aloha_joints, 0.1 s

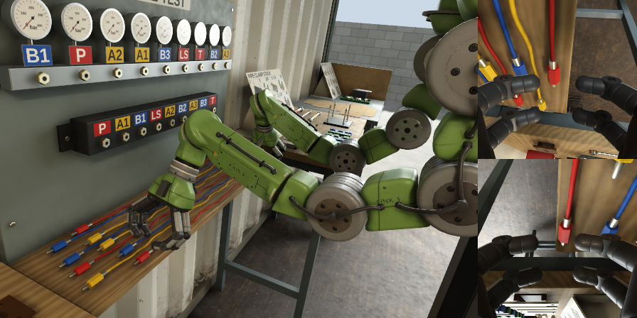R joints 6 9 25 81 97 138 107, 529 -362 39, 2 -49 -87, 100 5 0, 32, tips 18 -24 130, 18 23 130, -18 23 130, -18 -23 130. L joints -5 -10 60 58 106 125 133, 540 278 40, 14 48 -87, -99 5 -13, 32, tips 18 24 131, 18 -24 131, -18 -24 131, -18 24 131. Torso joints 660. Base. Camera 176 708 452, 37 -86 -36, -90 -43 10
[-0.094, -0.170, 1.039, 1.016, 1.857, 2.178, 2.329, 0.25, 0.018, 0.024, 0.131, 0.018, -0.024, 0.131, -0.018, -0.024, 0.131, -0.018, 0.024, 0.131, 0.097, 0.157, 0.442, 1.417, 1.692, 2.413, 1.872, 0.25, 0.018, -0.024, 0.130, 0.018, 0.023, 0.130, -0.018, 0.023, 0.130, -0.018, -0.023, 0.130, 0.660, 0.000, 0.000, 0.000]

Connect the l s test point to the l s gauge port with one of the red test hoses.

[-0.094, -0.157, 1.027, 1.009, 1.863, 2.170, 2.338, 0.16, 0.018, 0.016, 0.131, 0.018, -0.016, 0.131, -0.018, -0.016, 0.131, -0.018, 0.016, 0.131, 0.095, 0.166, 0.430, 1.411, 1.702, 2.400, 1.888, 0.17, 0.018, -0.016, 0.130, 0.018, 0.016, 0.130, -0.018, 0.016, 0.130, -0.018, -0.016, 0.130, 0.660, 0.000, 0.000, 0.000]
